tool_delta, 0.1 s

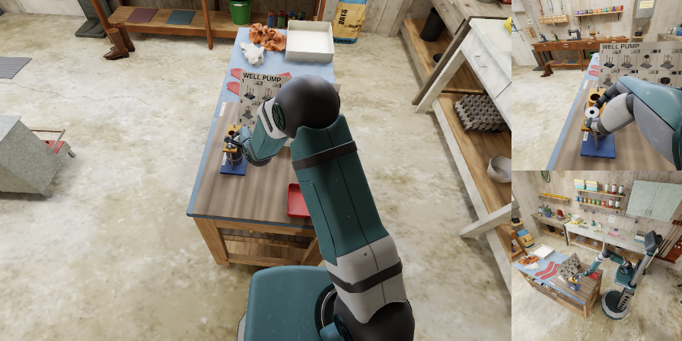R -95 716 608, -66 72 24, 35 0 94, 10, tips 16 29 124, 15 64 125, 7 44 68. Base. Head 6 56. Camera 925, 0 83 56, 100 0 0

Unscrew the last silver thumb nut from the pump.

R502500499511472484490t501518495i503482494m500500498 B500500500 E500500
